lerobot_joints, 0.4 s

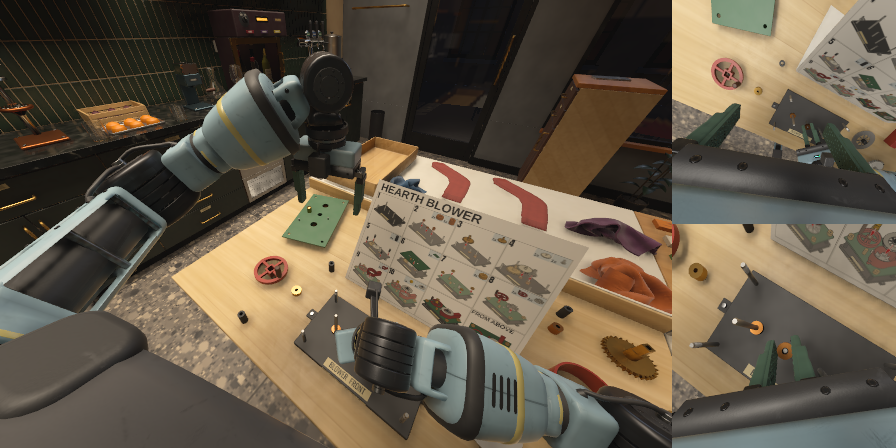R joints 80 12 -83 117 -147 92 65, 396 60 62, 40 24 -88, 50 -86 0, 19. L joints 111 31 -62 90 87 -116 58, 529 180 296, 0 0 -100, 0 -100 0, 110. Torso joints 423. Base. Camera 184 30 560, 71 27 -65, 36 -93 0
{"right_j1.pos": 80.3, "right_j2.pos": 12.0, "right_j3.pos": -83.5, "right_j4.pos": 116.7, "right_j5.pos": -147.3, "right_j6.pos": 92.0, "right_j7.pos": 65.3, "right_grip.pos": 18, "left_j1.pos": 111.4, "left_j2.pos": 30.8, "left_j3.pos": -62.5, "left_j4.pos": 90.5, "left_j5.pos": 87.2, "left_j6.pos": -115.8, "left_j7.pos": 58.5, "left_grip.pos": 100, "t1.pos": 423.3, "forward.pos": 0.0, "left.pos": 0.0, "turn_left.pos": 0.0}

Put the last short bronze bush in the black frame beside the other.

{"right_j1.pos": 77.9, "right_j2.pos": 12.7, "right_j3.pos": -85.8, "right_j4.pos": 114.5, "right_j5.pos": -150.6, "right_j6.pos": 88.4, "right_j7.pos": 65.0, "right_grip.pos": 0, "left_j1.pos": 111.4, "left_j2.pos": 30.8, "left_j3.pos": -62.5, "left_j4.pos": 90.5, "left_j5.pos": 87.2, "left_j6.pos": -115.8, "left_j7.pos": 58.5, "left_grip.pos": 100, "t1.pos": 423.3, "forward.pos": -0.1, "left.pos": -0.1, "turn_left.pos": 0.0}
